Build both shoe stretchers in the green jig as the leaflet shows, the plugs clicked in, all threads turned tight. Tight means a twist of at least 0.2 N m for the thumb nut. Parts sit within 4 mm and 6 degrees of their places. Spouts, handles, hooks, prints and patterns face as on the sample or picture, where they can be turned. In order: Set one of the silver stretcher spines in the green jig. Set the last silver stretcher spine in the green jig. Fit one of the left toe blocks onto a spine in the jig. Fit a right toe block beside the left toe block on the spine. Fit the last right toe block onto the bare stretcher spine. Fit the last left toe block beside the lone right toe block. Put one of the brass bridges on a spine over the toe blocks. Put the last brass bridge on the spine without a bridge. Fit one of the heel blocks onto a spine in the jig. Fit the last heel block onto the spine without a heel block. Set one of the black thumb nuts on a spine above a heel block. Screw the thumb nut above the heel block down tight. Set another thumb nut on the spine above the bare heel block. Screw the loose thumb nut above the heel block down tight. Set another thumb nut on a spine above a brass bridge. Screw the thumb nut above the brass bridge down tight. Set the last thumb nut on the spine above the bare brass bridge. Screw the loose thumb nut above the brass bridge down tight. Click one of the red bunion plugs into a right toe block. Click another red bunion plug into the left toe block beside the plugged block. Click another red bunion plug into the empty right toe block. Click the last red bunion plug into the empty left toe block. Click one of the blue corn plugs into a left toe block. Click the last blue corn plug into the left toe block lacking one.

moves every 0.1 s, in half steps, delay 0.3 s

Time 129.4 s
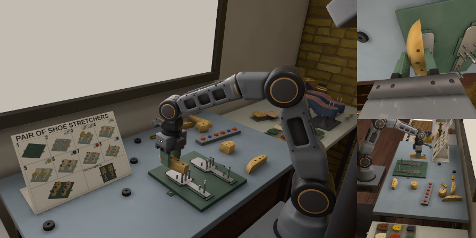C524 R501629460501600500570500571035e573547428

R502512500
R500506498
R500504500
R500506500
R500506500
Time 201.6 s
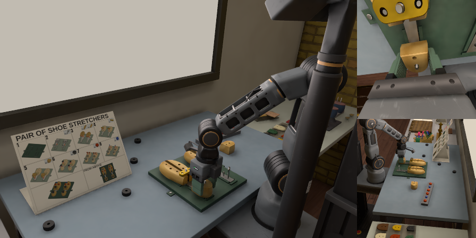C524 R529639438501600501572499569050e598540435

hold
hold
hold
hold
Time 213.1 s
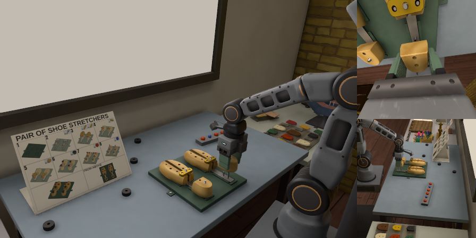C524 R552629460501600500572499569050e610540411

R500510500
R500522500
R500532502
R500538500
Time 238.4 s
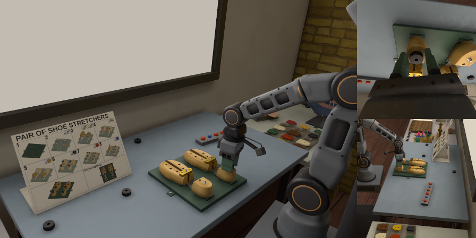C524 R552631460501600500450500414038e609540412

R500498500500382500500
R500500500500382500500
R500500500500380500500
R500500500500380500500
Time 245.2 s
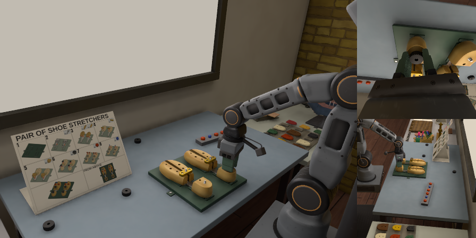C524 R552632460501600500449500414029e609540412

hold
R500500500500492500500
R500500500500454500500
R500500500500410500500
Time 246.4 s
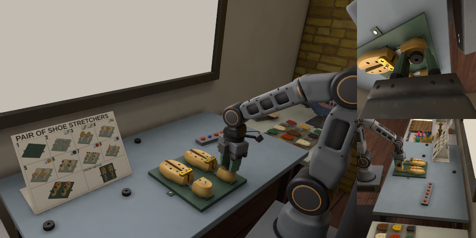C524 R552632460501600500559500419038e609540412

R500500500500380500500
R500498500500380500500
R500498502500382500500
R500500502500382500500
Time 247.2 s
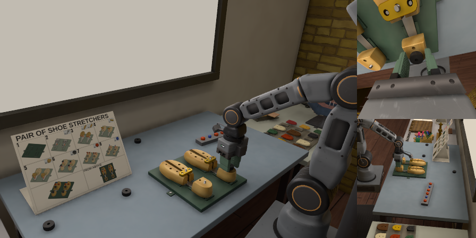C524 R552632460501600500573500569038e609540412

R500500500500380500500
R500500500500382500500
R500500500500380500500
R500500500502380500500
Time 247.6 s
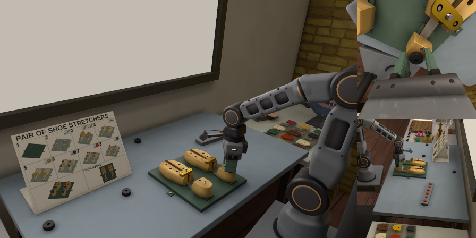C524 R552632460501600500496500600038e609540412

R500500500502382500500
R500500500500382500500
R500500500500380500500
R500500500500380500480
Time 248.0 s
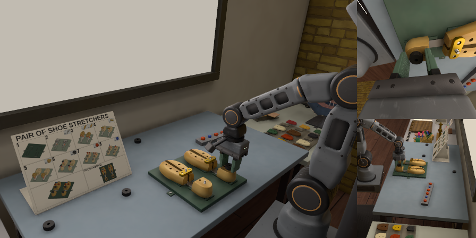C524 R552632460501600500422501563038e609540412

R500500500500382500500
R500500500500390500500
R500500500500428500500
R500500500500472500500
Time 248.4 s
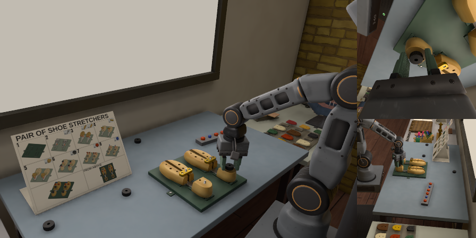C524 R552632460501600500401501483038e609540412

hold
R500500500500500500500
hold
hold
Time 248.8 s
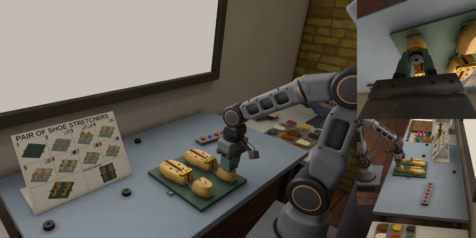C524 R552632460501600500423501436029e609540412

R500500500500548500500
R500500500500594500500
R500500500500616500500
R500500500500618500500
R500500500500618500500
R500500500500618500500
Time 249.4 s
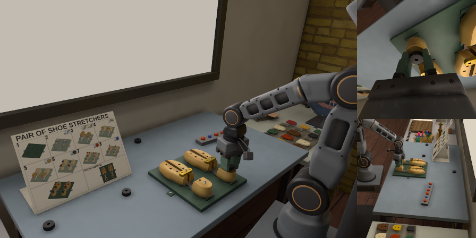C524 R552632460501600500407501463028e609540412

R498500500500620500500
R498500500500620500500
R498500500500620500500
R498500500500618500500
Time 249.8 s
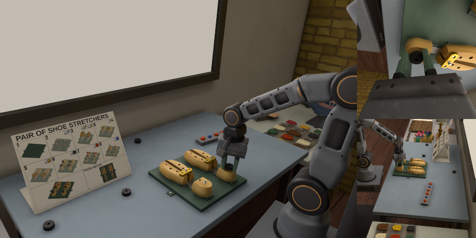C524 R552632460501600500411501545028e609540412

R498500500500618500500
R498500500500620500500
R498500502500620500500
R498500502500620500500
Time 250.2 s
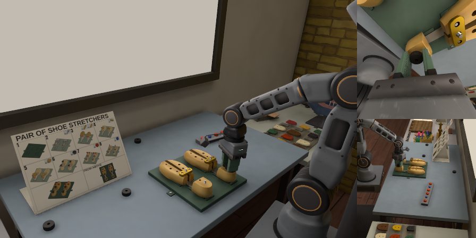C524 R553632460501600500474500597028e609540412

R498500502500620500500
R498500502500618500500
R498500502500618500500
R498500502500620500500
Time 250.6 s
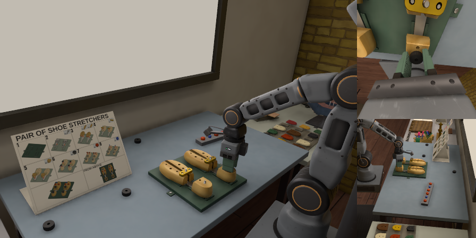C524 R553632460501600500556500583028e609540412

R498500502500620500500
R500500502500618500500
R500500502500618500500
R500500502500620500500
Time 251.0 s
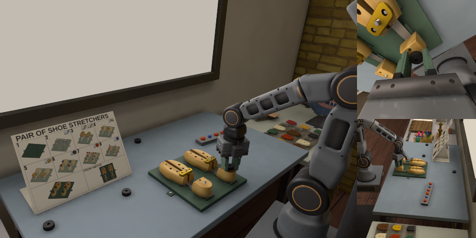C524 R552632460501600500599499512028e609540412

R500500502500620500500
R500500500500620500500
R500500500500620500500
R500500500500620500500
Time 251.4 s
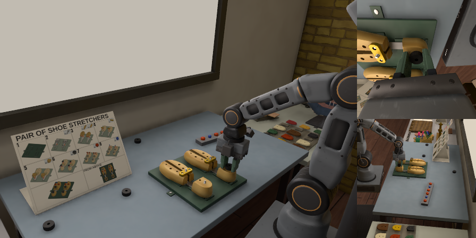C524 R552632460501600500575499434028e609540412

R500500500500620500500
R500500500500612500500
R500500500500572500500
hold
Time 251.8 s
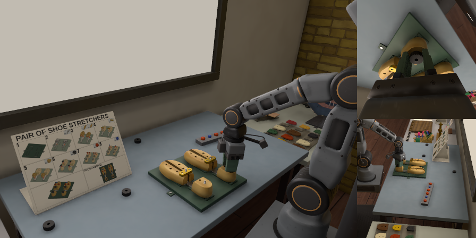C524 R552632460501600500500500400028e609540412

hold
hold
R500500500500500500510
R500500500500500500509
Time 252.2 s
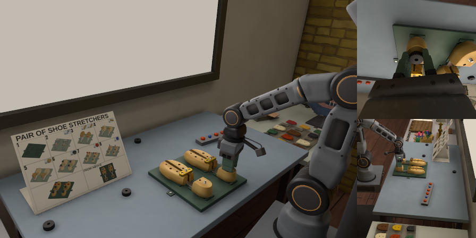C524 R552632460501600500449500414028e609540412

hold
hold
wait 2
R500500500500474500500
R500500500500430500500
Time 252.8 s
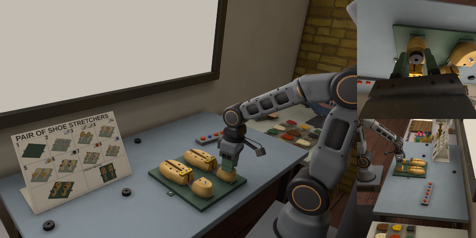C524 R552632460501600500449500414037e609540412

R500498500500396500500
R500498500500384500500
R500500500500380500500
R500500500500380500500
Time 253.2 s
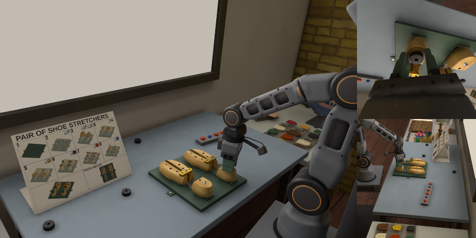C524 R552632460501600500469500405037e609540412

R500500500500380500500
R500500500500380500500
R500500500500380500500
R500500500500382500500
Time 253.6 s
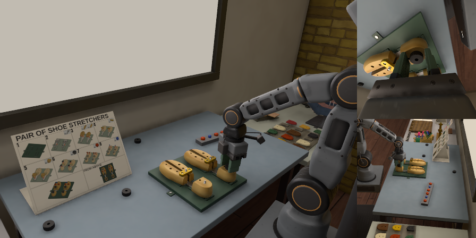C524 R552632460501600500550500413037e609540412

R500500500500382500500
R500500500500382500500
R500500500500382500500
R500500500500382500500
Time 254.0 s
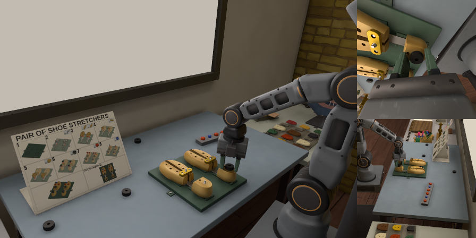C524 R552632460501600500598499481037e609540412

R500500500500380500500
R500500500500380500500
R500500500500380500500
R500500500500382500500
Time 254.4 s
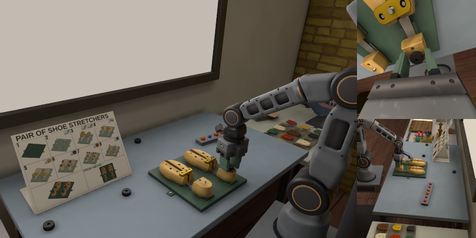C524 R552632460500600500579500561037e609540412

R500500500502380500500
R500500500502382500500
R500500500500382500500
R500500500500382498500
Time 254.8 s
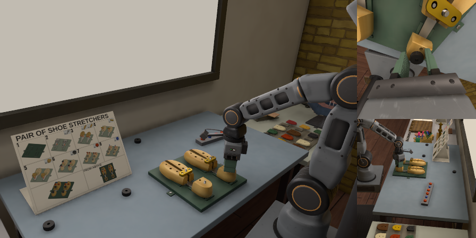C524 R552632460501600500506500600037e609540412

R500500502500380500500
R500500500500382500500
R500500500500380500500
R500500500500380500500
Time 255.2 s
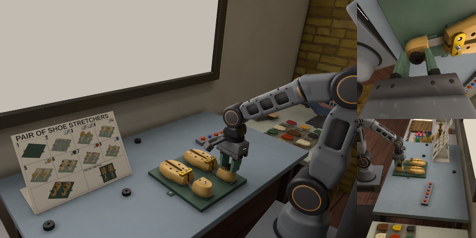C524 R552632460501600500429501571037e609540412

R500500500500382500481
R500500500500380500500
R500500500500406500500
R500500500500452500500
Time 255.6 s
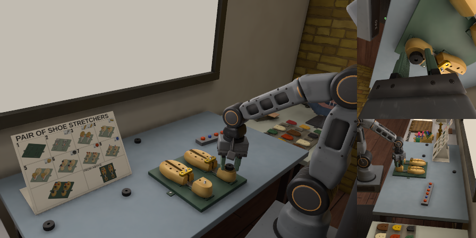C524 R552632460501600500400501494037e609540412

hold
hold
hold
hold
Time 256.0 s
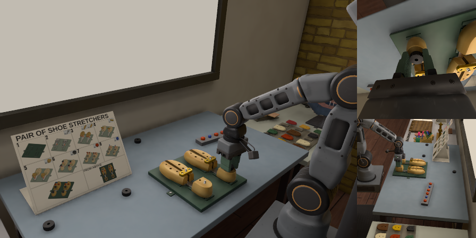C524 R552632460501600500423501436029e609540412

R500500500500548500500
R500500500500594500500
R500500500500618500500
R500500500500618500500
R500500500500620500500
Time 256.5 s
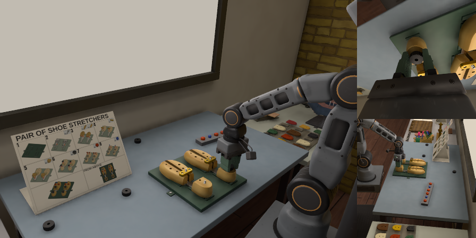C524 R552632460501600500411501453028e609540412

R500500500500618500500
R498500500500618500500
R498500500500618500500
R498500500500620500500
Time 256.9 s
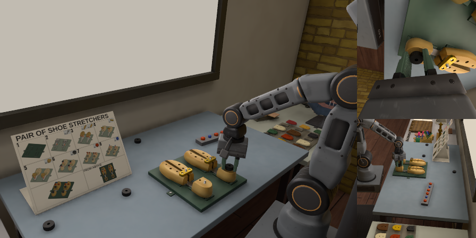C524 R552632460501600500406501535028e608540412

R498500500500620500500
R500500502500618500500
R498500502500618500500
R498500502500620500500
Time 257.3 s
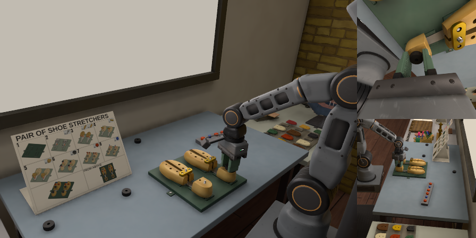C524 R552632460501600500465500594028e608540412

R498500500500620500500
R498500500500620500500
R500500502500618500500
R500500502500618500500
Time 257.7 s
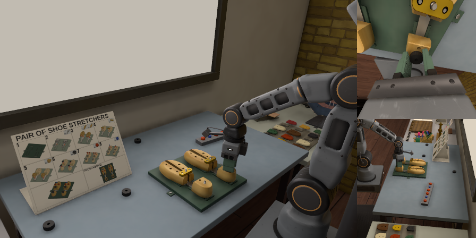C524 R552632460501600500547500588028e608540412

R500500502500618500500
R498500500500620500500
R498500500500620500500
R498500500500620500500
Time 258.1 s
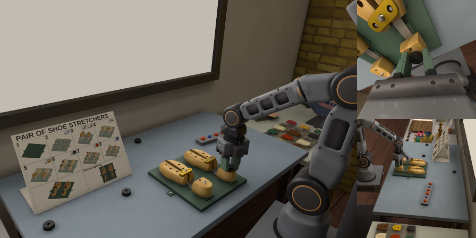C524 R552632460501600500597499524028e609540412

R500500502500620500500
R500500502500620500500
R500500500500618500500
R500500500500618500500
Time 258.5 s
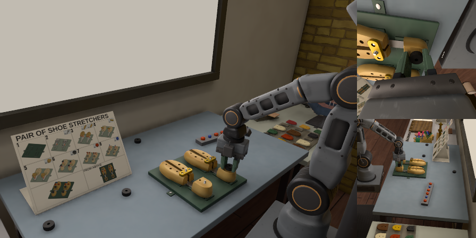C524 R552632460501600500582499442028e609540412

R500500500500618500500
R500500500500620500500
R500500500500612500500
R500500500500572500500
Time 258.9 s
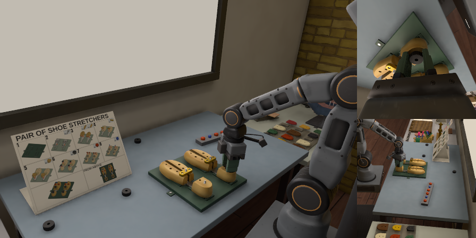C524 R552632460501600500511500401028e609540412

R500500500500530500500
hold
hold
R500500500500500500510
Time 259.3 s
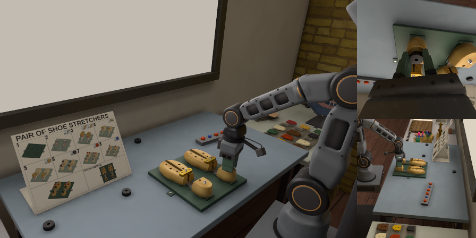C524 R552632460501600500450500414028e608540412

R500500500500500500509
hold
hold
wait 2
R500500500500492500500
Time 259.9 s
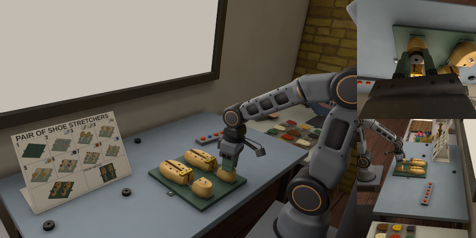C524 R552632460501600500449500414035e608540412

R500500500500452500500
R500500500500410500500
R500500500500388500500
R500500500500382500500
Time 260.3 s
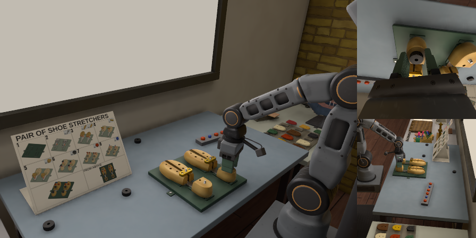C524 R552632460501600500454500411037e608540412

R500500500500378500500
R500500500500380500500
R500500500500380500500
R500500500500382500500
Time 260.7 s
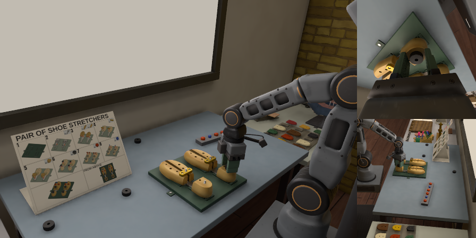C524 R552632460501600500530500405037e608540412

R500500500500382500500
R500500500500380500500
R500498500500380500500
R500498502500380498500
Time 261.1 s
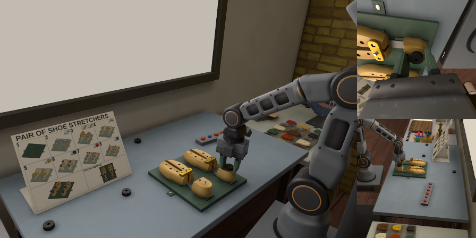C524 R552632460501600500592500460037e609540412

R500500502500380498500
R500502500500380500500
R500500500500380500500
R500500500500382500500
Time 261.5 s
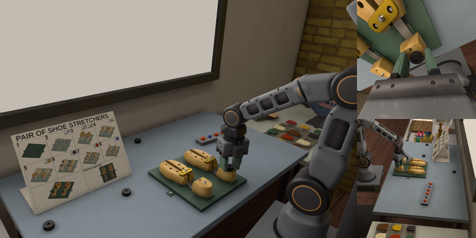C524 R552632460501600500590499543037e609540412

R500500500500382500500
R500500500500382500500
R500500500500380500500
R500500500500380500500
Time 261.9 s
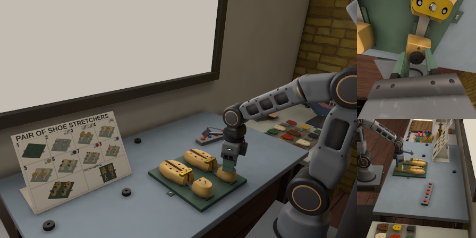C524 R552632460501600500528500596037e608540412

R500500500500380500500
R500500500500380500500
R500500500500382500500
R500500500500382500500
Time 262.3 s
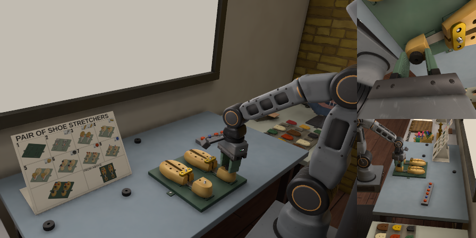C524 R552632460500600500446500584037e608540412

R500500500500382500500
R500500500500382500481
R500498500500382500500
R500498500500390500500
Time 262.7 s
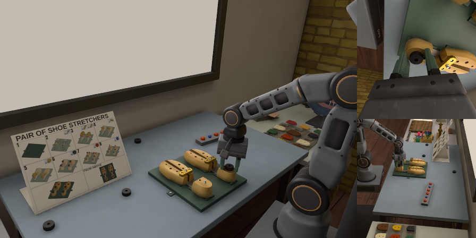C524 R552632460501600500401501514037e608540412

R500500500500428500500
R500500500500470500500
hold
hold
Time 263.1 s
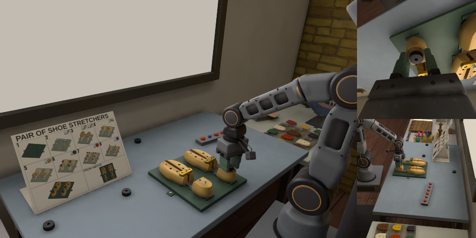C524 R552632460501600500420501440037e608540412

hold
hold
R500500500500548500500
R500500500500596500500
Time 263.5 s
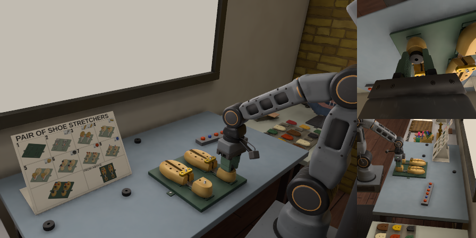C524 R552632460501600500424501435029e608540412

R500500500502618500500
R500502500502618500500
R500502500500620500500
R500502500500618500500
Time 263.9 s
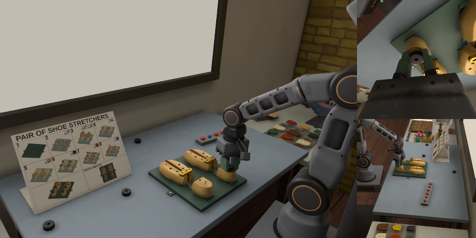C524 R552632460501600500404501472028e608540412

R498502500502620500500
R498502500500620500500
R500502500500622500500
R498502500500622500500
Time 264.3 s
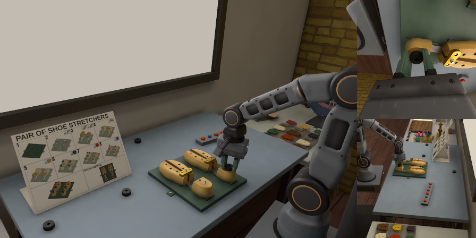C524 R552632460501600500415501553028e608540412

R498502500500626500500
R500502502500628500500
R502502502500628500500
R502502500500628500500
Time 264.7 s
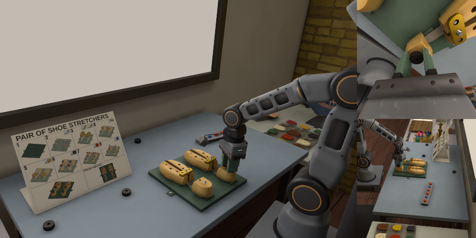C524 R552632460501600500481500598029e608540412

R500500500500628500500
R500500500500626500500
R500500500500630500500
R500502500500628500500
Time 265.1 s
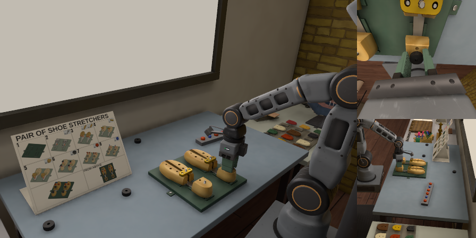C524 R552632460501600500561499579029e608540412

R500502500500628500500
R500502500500628500500
R500500500500624500500
R498500500502628500500
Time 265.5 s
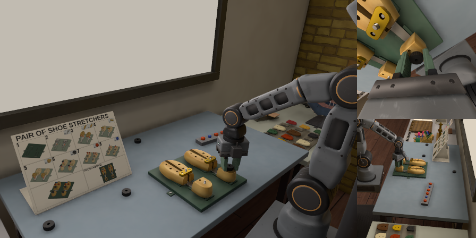C524 R552632460501600500600499505030e608540412

R498500500502628500500
R498500500500628500500
R500500502500628502500
R500500502500626500500
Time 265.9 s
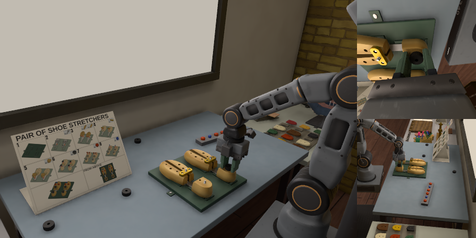C524 R552632460501600500570499429030e608540412

R500500500500628500500
R498500500500618500500
R500500500500580500500
R500500500500538500500
